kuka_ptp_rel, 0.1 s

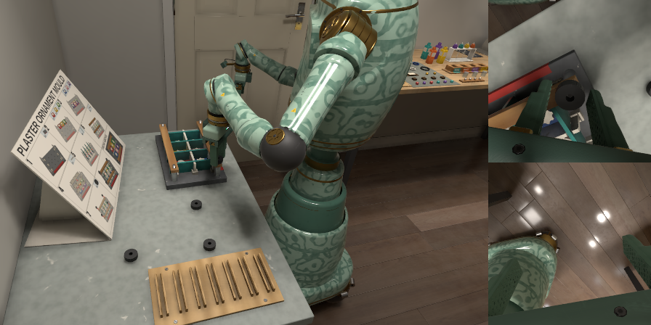R joints 7 5 22 103 134 135 109, 356 -384 -9, 0 0 -100, 0 -100 0, 110. L joints 35 55 -54 125 94 -114 81, 338 248 83, -1 0 -100, 26 97 0, 39. Torso joints 375. Base. Camera 201 1098 679, 6 -82 -58, -99 -13 8

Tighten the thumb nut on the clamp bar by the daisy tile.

R: PTP_REL {A1 0.02, A2 0.02, A3 -0.03, A4 0.01, A5 -0.03, A6 0.06, A7 0.00}
L: PTP_REL {A1 0.30, A2 0.36, A3 -0.44, A4 0.08, A5 -0.26, A6 0.72, A7 12.64}
